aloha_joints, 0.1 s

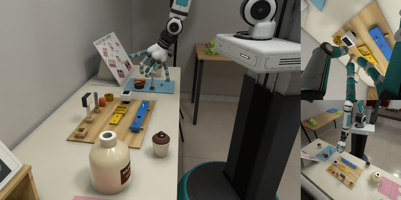R joints 26 24 142 -2 -17 -89, 459 -189 181, 46 -21 -86, 41 91 0, 28, tips 0 -22 147, 112 -36 129, 13 18 146, -13 18 146, -108 -35 134. Torso joints 766. Base. Camera 643 821 519, -18 -88 -43, -98 20 1
[0.451, 0.414, 2.484, -0.043, -0.291, -1.550, 0.18, 0.000, -0.022, 0.147, 0.112, -0.036, 0.129, 0.013, 0.018, 0.146, -0.013, 0.018, 0.146, -0.108, -0.035, 0.134, 0.766, 0.000, 0.000, 0.000]

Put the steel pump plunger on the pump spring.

[0.596, 0.450, 2.458, -0.031, -0.313, -1.560, 0.18, 0.000, -0.022, 0.146, 0.113, -0.036, 0.129, 0.013, 0.017, 0.146, -0.013, 0.018, 0.146, -0.112, -0.036, 0.130, 0.766, 0.000, 0.000, 0.000]
